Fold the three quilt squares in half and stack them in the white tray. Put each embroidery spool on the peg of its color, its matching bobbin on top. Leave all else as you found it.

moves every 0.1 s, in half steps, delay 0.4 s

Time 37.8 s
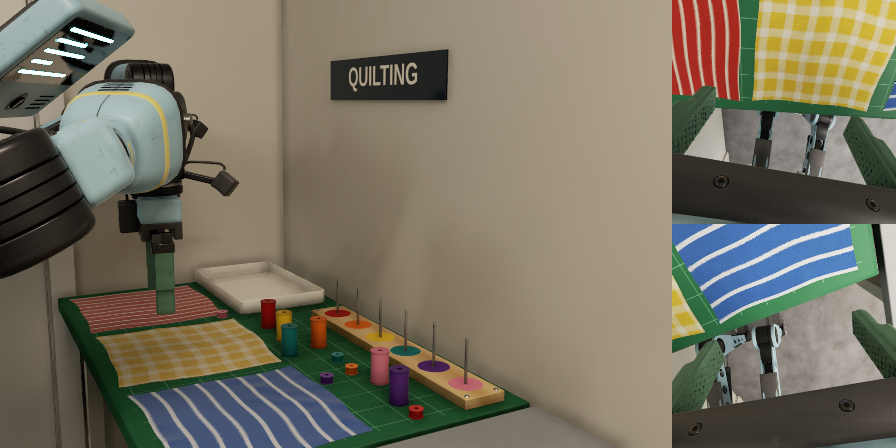C510 R443563463501600501532500405110e434522388 L420551555500600500533500406110e380511618

hold
B500499501
B498495504
B497490507
B495485510
B494481514
B493476517
B492473520
B491470522
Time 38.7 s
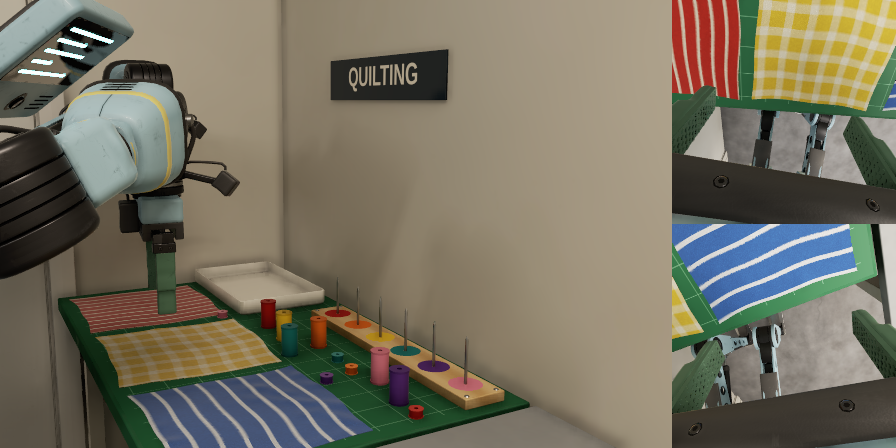C510 R444563462501600500533500406110e435522387 L419551554500600500534500406110e379511617

B490467524
B490465525
B489463526
B489463527
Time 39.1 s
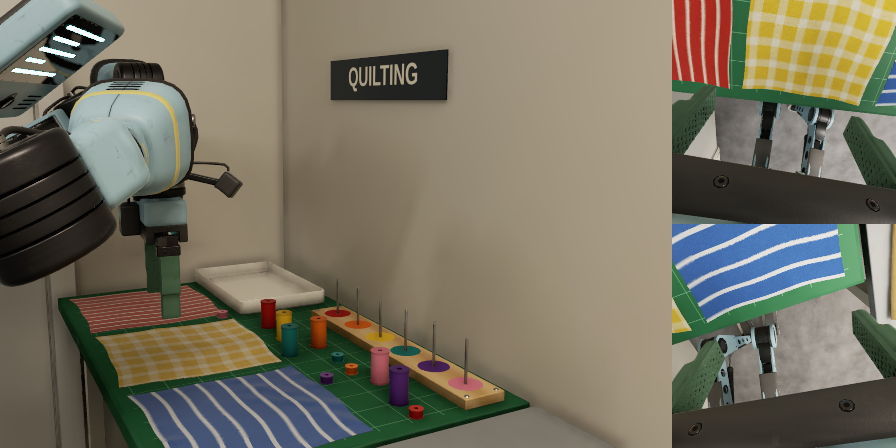C510 R445563457501600500537500407110e441522382 L416551548500600500538500408110e373511609

B489463527
B490463526
B490464526
B490466525
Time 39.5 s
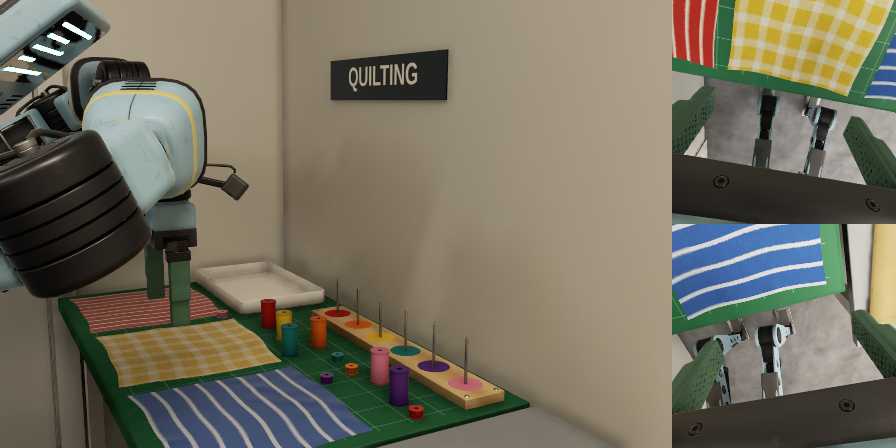C510 R448563451501600501543500410110e450522375 L413551539500600500544500410110e365511596

B491469522
B492472520
B492476518
B493480515
